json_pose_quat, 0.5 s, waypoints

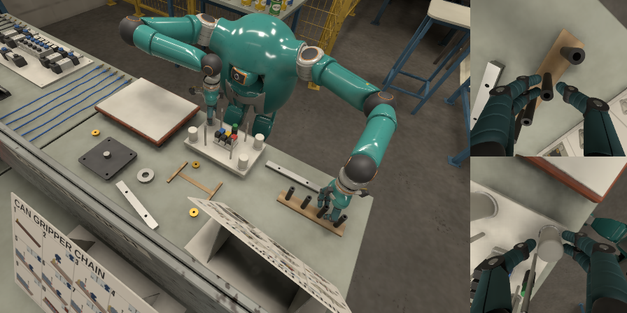R 359 -59 75, -2 -1 -100, -93 -37 2, 40, tips 0 -29 145, 12 29 147, -12 28 147. L 564 462 63, 0 0 -100, 93 37 0, 22, tips 0 20 145, 12 -19 147, -12 -19 147. Base. Camera 1024 277 765, -59 -19 -79, -40 91 8
{"right": {"position": [0.359, -0.059, 0.075], "rotation": [0.010, 0.829, -0.560, -0.004], "gripper": 0.040, "thumb": [0.000, -0.029, 0.145], "index": [0.012, 0.029, 0.147], "middle": [-0.012, 0.028, 0.147]}, "left": {"position": [0.564, 0.462, 0.063], "rotation": [0.001, -0.560, -0.829, -0.001], "gripper": 0.022, "thumb": [0.000, 0.020, 0.145], "index": [0.012, -0.019, 0.147], "middle": [-0.012, -0.019, 0.147]}, "base": [0.000, 0.000, 0.000]}

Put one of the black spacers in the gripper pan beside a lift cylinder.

{"right": {"position": [0.360, -0.059, 0.095], "rotation": [0.010, 0.828, -0.560, -0.002], "gripper": 0.044, "thumb": [0.000, -0.031, 0.146], "index": [0.012, 0.031, 0.147], "middle": [-0.012, 0.032, 0.146]}, "left": {"position": [0.564, 0.461, 0.064], "rotation": [0.001, -0.560, -0.828, -0.002], "gripper": 0.012, "thumb": [0.000, 0.015, 0.145], "index": [0.012, -0.014, 0.147], "middle": [-0.012, -0.013, 0.147]}}
